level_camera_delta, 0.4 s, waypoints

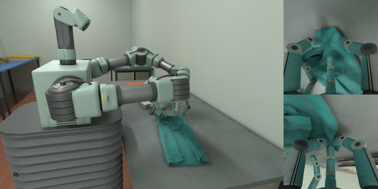R 130 449 920, 28 91 31, -50 -14 85, 3, tips 0 -11 143, 9 5 143, -8 4 143. L 231 432 928, 0 100 0, 100 0 2, 40, tips 0 28 147, 25 -14 147, -24 -14 147. Base. Camera 473, 1 32 95, 100 -2 0

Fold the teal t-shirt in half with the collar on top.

R501503500500500500508t500517490i476487482m523487482 L499521499500500500499t500500500i500500500m500500500 B500500500
